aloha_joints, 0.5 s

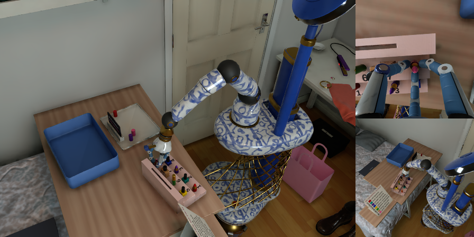R joints -34 37 -26 104 34 29 90, 576 138 84, 28 9 -96, -19 -97 -14, 22, tips 0 -19 146, 17 9 146, -16 10 146. Torso joints 522. Base. Camera 796 1110 1326, -22 -69 -69, -95 30 2
[-0.598, 0.638, -0.449, 1.819, 0.590, 0.503, 1.567, 0.15, 0.000, -0.019, 0.146, 0.017, 0.009, 0.146, -0.016, 0.010, 0.146, 0.522, 0.000, 0.000, 0.000]

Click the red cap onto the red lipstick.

[-0.620, 0.595, -0.485, 1.815, 0.558, 0.546, 1.591, 0.23, 0.000, -0.026, 0.146, 0.022, 0.013, 0.146, -0.022, 0.013, 0.146, 0.523, 0.000, 0.000, 0.000]
